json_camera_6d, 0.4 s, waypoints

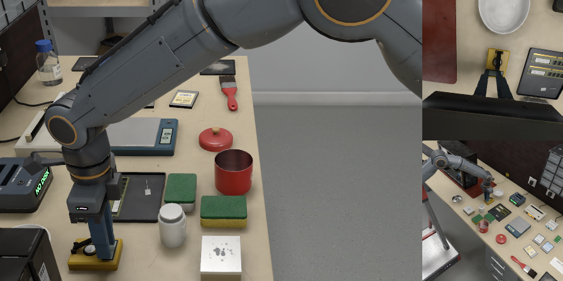R -192 191 788, 0 83 56, 2 -56 83, 22. Camera 639, -1 -83 -56
{"arm": {"position": [-0.192, 0.191, 0.788], "rotation": [-1.000, -0.010, 0.017, 0.020, -0.558, 0.830], "gripper": 0.022}}

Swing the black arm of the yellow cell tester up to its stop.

{"arm": {"position": [-0.206, 0.181, 0.774], "rotation": [-1.000, -0.009, 0.018, 0.020, -0.558, 0.830], "gripper": 0.022}}
